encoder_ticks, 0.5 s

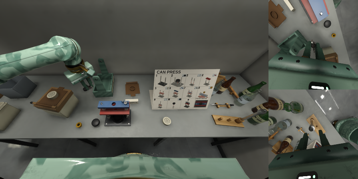R joints 105 84 -115 57 -109 94 -117, 340 -709 1013, -1 1 -100, -87 50 1, 38. L joints 86 52 -83 110 121 -112 -40, 443 244 1050, 1 0 -100, -73 69 -1, 16. Torso joints 397. Base. Head 0 52. Camera 122 0 1427, 62 0 -78, 0 -100 0
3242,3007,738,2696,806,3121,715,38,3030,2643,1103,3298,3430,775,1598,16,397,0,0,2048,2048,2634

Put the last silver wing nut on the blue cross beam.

3242,3007,738,2696,805,3121,716,38,3071,2578,1029,3469,3423,815,1961,0,397,0,0,2048,2048,2634
